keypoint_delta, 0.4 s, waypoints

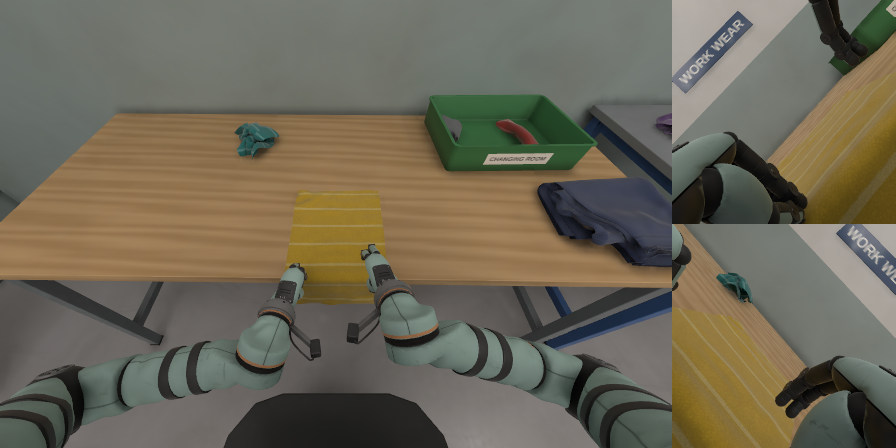R 70 490 259, -5 91 41, -13 -42 90, 48, tips 13 9 105, 18 70 105, 3 70 106. L -76 520 257, 8 84 54, -12 55 -83, 0, tips 11 -35 104, 18 -41 105, 3 -41 105. Base. Head 0 43. Camera 541, 0 78 62, 100 0 0

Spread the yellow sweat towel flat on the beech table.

R503541480494495531495473529t500500500i500500500m500501500 L500500500500503496501498504t501496499i500499500m501501500 B500500500
